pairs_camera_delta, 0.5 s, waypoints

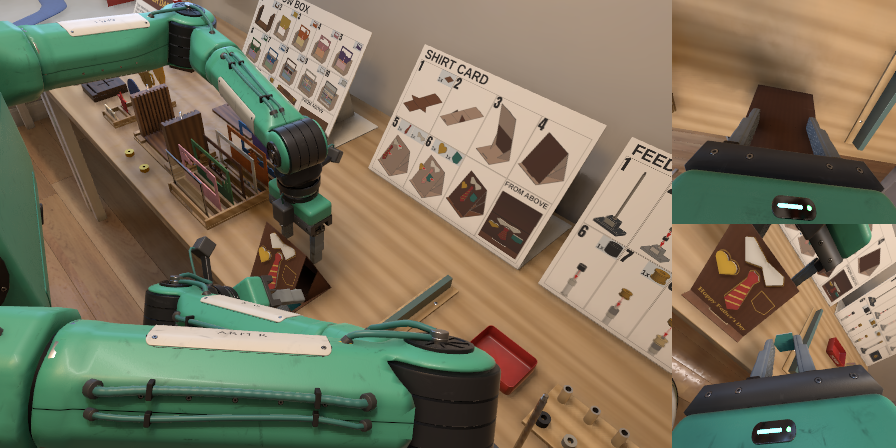R -75 123 826, 63 3 77, 68 -50 -54, 28. L -61 35 929, -2 73 69, 67 52 -54, 70. Base. Camera 751, 1 -73 -68

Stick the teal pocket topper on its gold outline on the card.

R: position x=-31 y=-24 z=+42 rotation rx=-11.8 ry=+4.6 rz=-26.6 grip=-2 | L: position x=+0 y=+0 z=+0 | base forward=+0 left=+0 turn_left=+0.0
